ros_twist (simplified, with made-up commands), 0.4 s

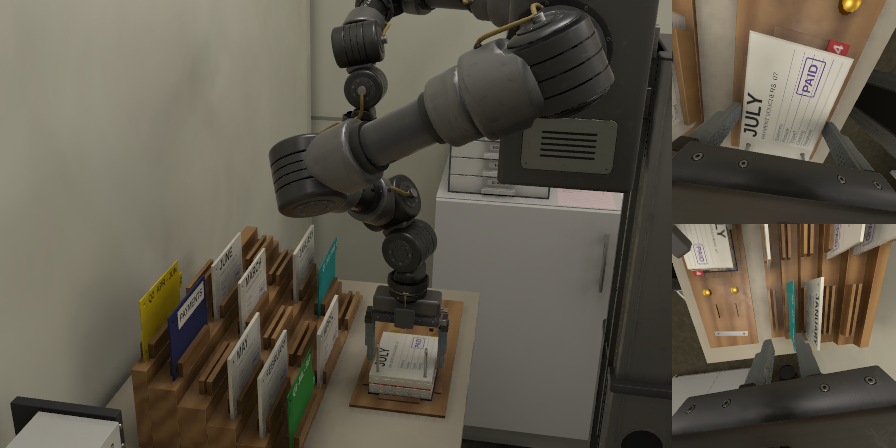R 417 -203 258, 13 9 -99, 97 18 14, 28. L 270 7 52, 0 0 -100, -100 -2 0, 110. Base. Camera 101 1290 830, 21 -90 -38, -98 -22 0

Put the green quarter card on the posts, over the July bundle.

right_twist: {linear: {x: 0.000, y: 0.000, z: 0.000}, angular: {x: 0.00, y: 0.00, z: 0.00}}
right_gripper: {position: 0.028}
left_twist: {linear: {x: 0.005, y: 0.005, z: 0.141}, angular: {x: 0.00, y: 0.00, z: 0.00}}
left_gripper: {position: 0.110}
cmd_vel: {linear: {x: 0.000, y: 0.000}, angular: {z: 0.000}}
